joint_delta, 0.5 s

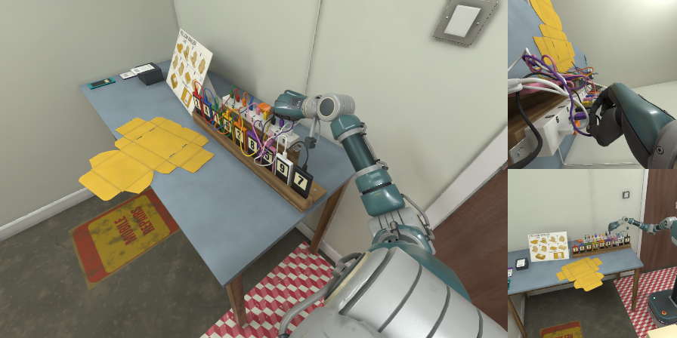R joints 3 49 30 91 66 -53 -62, 546 -559 1006, 53 -39 -75, 81 51 30, 0, tips 16 39 106, 19 51 108, 7 44 65, -10 42 58, -21 41 53. Torso joints 722. Base. Head -41 46. Camera 113 -59 1444, 52 -45 -72, -66 -75 0

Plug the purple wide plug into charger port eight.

R494493504496509511476500t502505498i501495496m500501500r500500499l500500499 B500500500
